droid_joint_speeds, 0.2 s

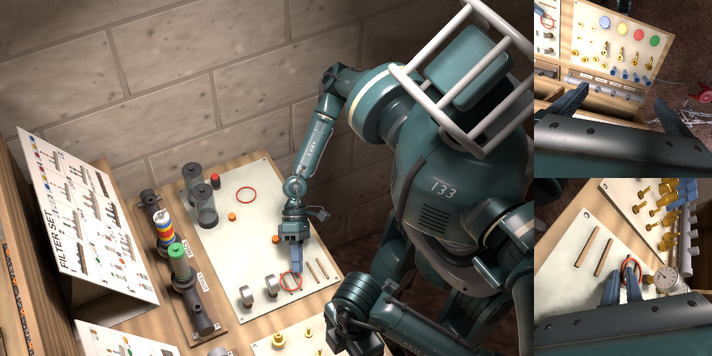R joints -25 54 -25 106 -76 25 -159, 284 -206 21, 38 70 -60, 53 37 77, 11. L joints 113 50 -94 111 109 -97 62, 406 199 413, 0 0 -100, 0 100 0, 110. Torso joints 489. Base. Camera 721 586 1530, -27 -57 -78, -88 48 -5

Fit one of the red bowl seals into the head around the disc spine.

[0.01, -0.02, -0.01, -0.02, 0.00, 0.01, -0.02, 0.90, 0.00, -0.01, 0.00, -0.01, 0.00, 0.00, -0.01, 0.00, 0.000, 0.000, 0.000, 0.00]
